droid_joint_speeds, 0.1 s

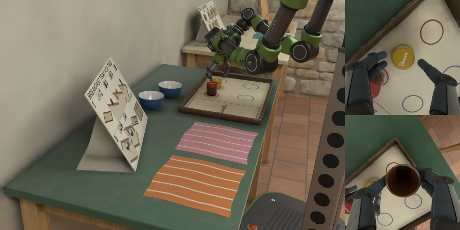R joints 11 5 109 39 -94 100, 548 -250 128, 24 -7 -97, -29 -96 0, 44, tips 0 -31 145, 12 30 146, -12 31 146. L joints -29 17 83 41 -86 86, 526 -105 70, 22 -13 -97, -49 -87 1, 66, tips 0 42 145, 12 -41 147, -12 -41 147. Torso joints 670. Base. Camera -333 1601 696, 50 -76 -41, -83 -56 4

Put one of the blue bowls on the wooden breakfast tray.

[-0.14, -0.06, -0.18, -0.02, 0.25, -0.13, 0.76, 0.000, 0.000, 0.000, 0.000, 0.000, 0.000, 0.000, 0.000, 0.000, 0.42, -0.12, 0.28, 0.02, -0.17, 0.17, 0.47, 0.000, 0.019, 0.000, 0.000, -0.018, 0.000, 0.000, -0.018, 0.000, 0.000, 0.000, 0.000, 0.00]
